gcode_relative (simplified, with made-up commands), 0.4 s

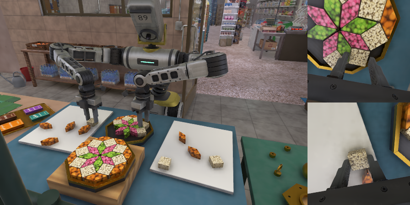R 390 -184 43, 0 0 -100, 9 100 0, 38. L 339 63 49, 0 0 -100, -98 21 0, 43. Base. Camera 1028 348 518, -85 -29 -44, -32 95 0

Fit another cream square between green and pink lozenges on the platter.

T1 G91 G1 X1.1 Y5.5 Z28.3 A0.0 B0.0 C-0.3 S35.2
T2 G91 G1 X16.7 Y14.0 Z21.8 A0.0 B0.0 C1.4 S52.5
